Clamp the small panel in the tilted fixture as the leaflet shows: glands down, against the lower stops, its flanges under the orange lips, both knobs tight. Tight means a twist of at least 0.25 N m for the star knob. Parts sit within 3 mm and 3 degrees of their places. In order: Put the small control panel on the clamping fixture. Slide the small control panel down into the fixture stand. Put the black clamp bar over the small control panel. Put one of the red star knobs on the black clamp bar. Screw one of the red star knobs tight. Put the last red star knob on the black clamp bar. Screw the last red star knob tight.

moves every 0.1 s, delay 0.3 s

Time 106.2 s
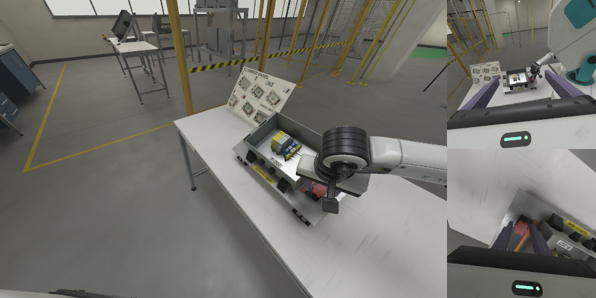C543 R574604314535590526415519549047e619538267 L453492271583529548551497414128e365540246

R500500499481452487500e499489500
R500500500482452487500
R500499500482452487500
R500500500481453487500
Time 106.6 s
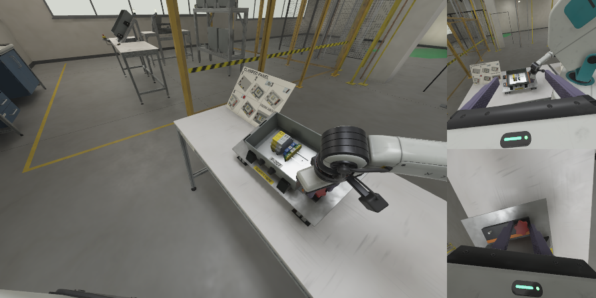C543 R574604314535590525413541474047e619534267 L453492271583529548551497414128e365540246

R500500500481453487500
R500500500481452487500e497490501
R500500500481452487500
R500500500482453487500
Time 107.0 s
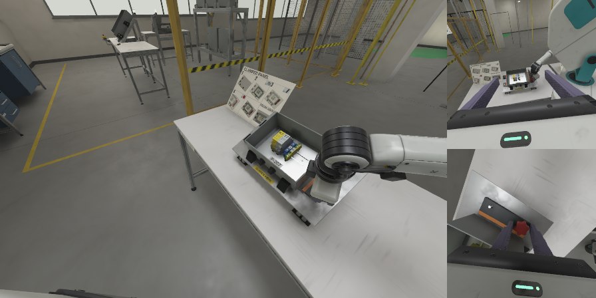C543 R574604314535590526464538415047e618530267 L453492271583529548551497414128e365540245

R500500500482453487500
R500500500481452487500
R500500500481452487500e496490501
R500500500481452487500
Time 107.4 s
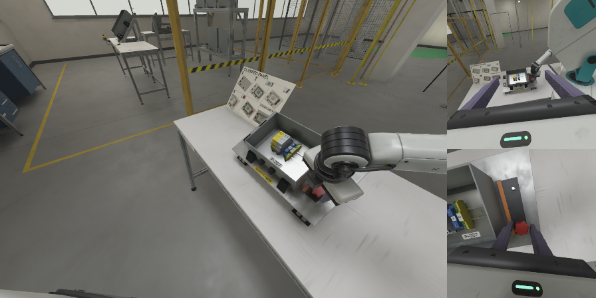C543 R574604314535590526537512408047e618526267 L453492271583529548551497414128e365540246

R500499500481452487500
R500500500482453487500
R500500500482453487500
R500500500481452486500e497491501
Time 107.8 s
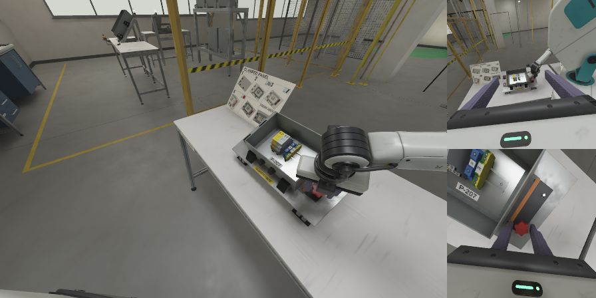C543 R574604314535590526588478458047e617523267 L453492271583529548551497414128e365540246

R500500500483455487460
R500500500489472492460
R500500500496490497460
hold
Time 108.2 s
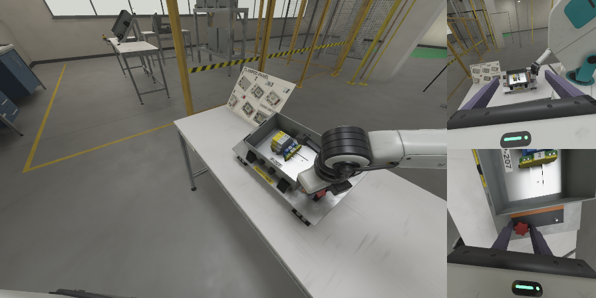C543 R574604314535590525584458533047e616520267 L453492271583529548551497414128e365540246

R500500500500500500490
R500500500500500500490
R500500500500500500490
hold
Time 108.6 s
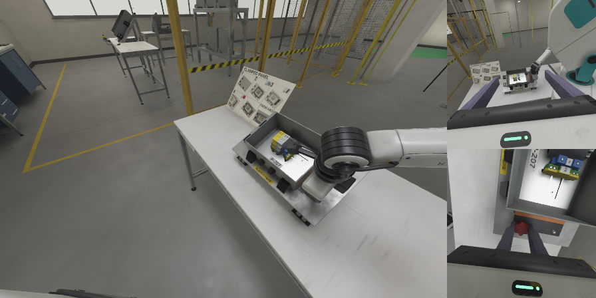C543 R574604314535590525570457557034e615519267 L453492271583529548551497414128e365540246

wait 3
R500500500508520506500
R500500500516541511500
R500500500519548514500e502505499
R500500500519549514500
R500500500520549514500
R500500500520549514500
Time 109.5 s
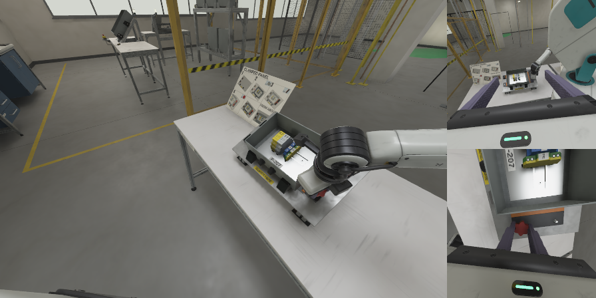C543 R574604314535590525590460519034e616520268 L453492271583529548551497414128e365540246

R500500500520548514500
R500500500520548514500
R500500500520548514500e503507498
R499500501520548514500
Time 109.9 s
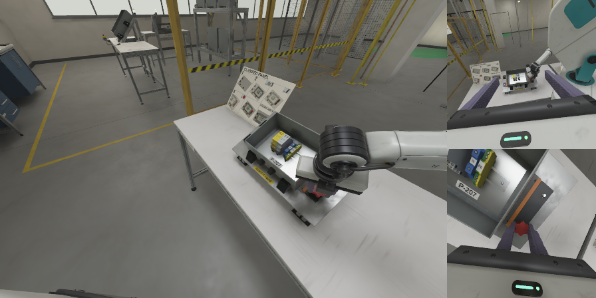C543 R574604314536590525580484443034e616523268 L453492271583529548551497414128e365540246

R499500501521548514500
R500500501521548514500
R500500501521548514500e503506497
R500500501521549513500
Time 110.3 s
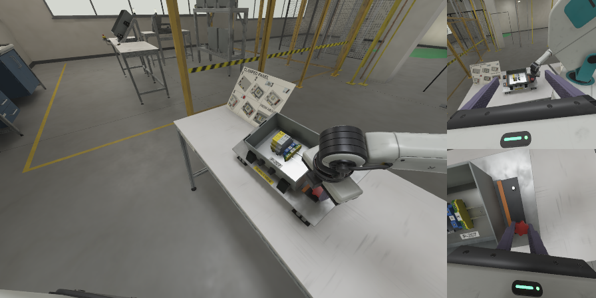C543 R574605314535590524520518404034e617527268 L453492271583529548551497414128e365540246

R500500501521549513500
R500500501520548513500
R500500501520548513500
R500500501521548513500
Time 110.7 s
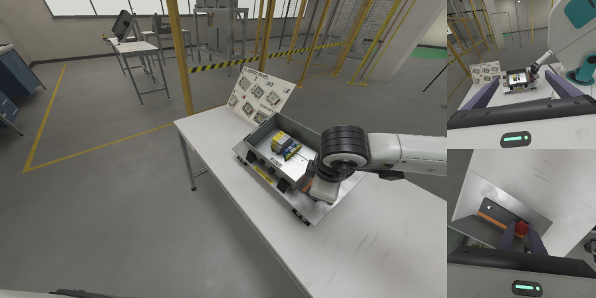C543 R574604314535591524446540426034e618530267 L453492271583529548551497414128e365540246

R500500501521549513500e501507499
R500500501520548513500
R500500501518543512500
R500500501516538510500
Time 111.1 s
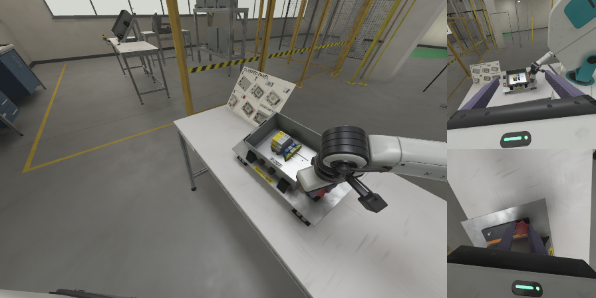C543 R574604314535590525407537495034e619535267 L453492271583529548551497414128e365540246

R500500501514533509500
R500500501512529508500
R500500501511524507500
R500500501509520505500e500501500
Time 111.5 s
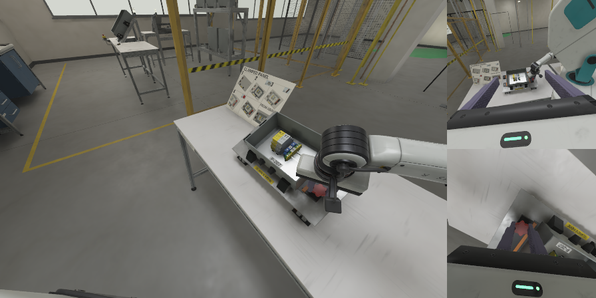C543 R574604314535590524420515559034e619538267 L453492271583529548551497414128e365539245

R500500501507516504500
R500500501506512503500
R500500501504508502500
hold
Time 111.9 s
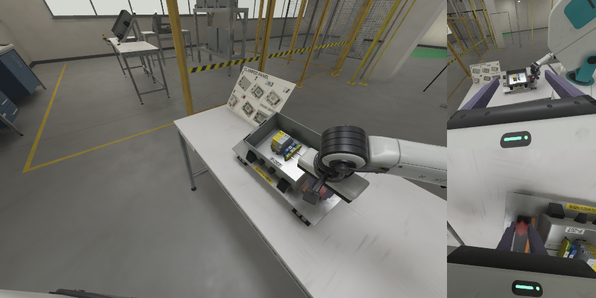C543 R574605314535590525443500582034e619540267 L453492271583529548551497414128e365540246

R500500501502502501500
hold
R500500501502502501516
R500499500501501500500
R499498500500500500500
R498495499
R496490497
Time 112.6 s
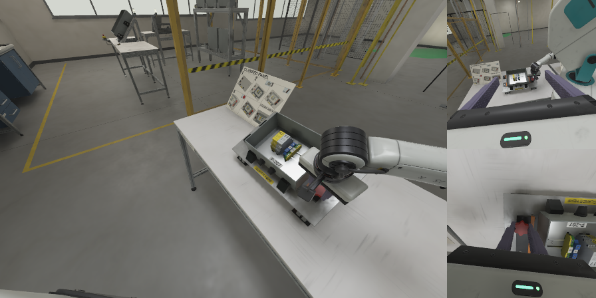C543 R574605314535590525450496586034e619541267 L453492271583529548551497414128e365540246

R494484495e497486504 Le500500499
R493478495e497476503
R493469495e494468503
R494464496499500500500e495463500
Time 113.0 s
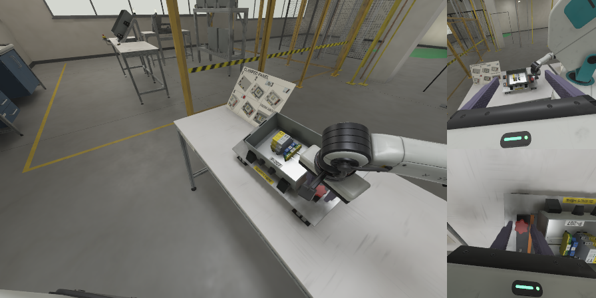C543 R573601313535590525450496586050e619540267 L453492271583529548551497414128e365540246

R496462497e495460496
R498464499e495462493
R500472500e497473493
R500482500e498484495
